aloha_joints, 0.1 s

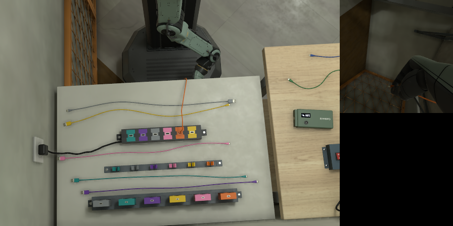R joints -79 -7 48 -61 -91 68, 289 11 519, 25 -89 -39, 96 27 0, 0, tips 19 47 148, 22 66 150, 8 54 76, -14 51 67. Torso joints 603. Base. Camera 718 -51 2269, -20 1 -98, 5 100 0
[-1.370, -0.130, 0.837, -1.057, -1.581, 1.183, 0.00, 0.019, 0.047, 0.148, 0.022, 0.066, 0.150, 0.008, 0.054, 0.076, -0.014, 0.051, 0.067, 0.603, 0.000, 0.000, 0.000]

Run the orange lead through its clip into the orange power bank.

[-1.370, -0.133, 0.844, -1.056, -1.580, 1.179, 0.00, 0.021, 0.063, 0.143, 0.025, 0.048, 0.144, 0.008, 0.053, 0.076, -0.014, 0.051, 0.068, 0.603, 0.000, 0.000, 0.000]
